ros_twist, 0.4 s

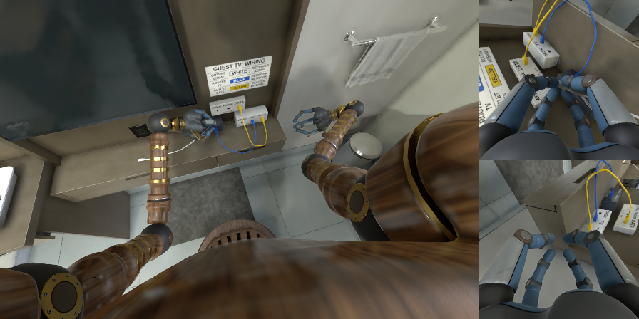R 629 -504 38, 33 72 -61, 80 14 59, 32, tips 0 -25 179, 25 0 179, 0 26 179, -25 0 179. L 679 -23 145, 35 -66 -66, -85 8 -53, 14, tips 0 19 179, 14 0 177, 0 -14 177, -20 -1 178. Base. Camera 97 -19 869, 44 -12 -89, -26 -97 0

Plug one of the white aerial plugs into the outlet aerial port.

right_twist: {linear: {x: 0.000, y: 0.000, z: 0.000}, angular: {x: 0.00, y: 0.00, z: 0.00}}
right_gripper: {position: 0.032}
right_thumb: {thumb_x: 0.000, thumb_y: 0.000, thumb_z: 0.000}
right_index: {index_x: 0.000, index_y: 0.000, index_z: 0.000}
right_middle: {middle_x: 0.000, middle_y: 0.000, middle_z: 0.000}
right_ring: {ring_x: 0.000, ring_y: 0.000, ring_z: 0.000}
left_twist: {linear: {x: 0.031, y: -0.026, z: 0.009}, angular: {x: 0.00, y: 0.00, z: 0.71}}
left_gripper: {position: 0.000}
left_thumb: {thumb_x: 0.000, thumb_y: 0.000, thumb_z: 0.000}
left_index: {index_x: -0.005, index_y: 0.000, index_z: -0.001}
left_middle: {middle_x: 0.000, middle_y: 0.003, middle_z: 0.000}
left_ring: {ring_x: 0.003, ring_y: 0.000, ring_z: -0.001}
cmd_vel: {linear: {x: 0.000, y: 0.000}, angular: {z: 0.000}}
